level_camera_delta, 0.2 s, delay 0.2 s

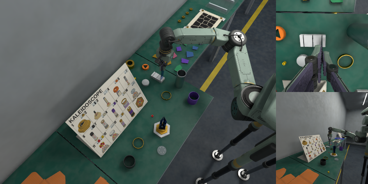R 124 956 757, 0 100 0, 80 0 -60, 1. Base. Camera 1088, -2 85 52, 100 3 0

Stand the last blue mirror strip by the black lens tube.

R500482499500500500499 B500500500
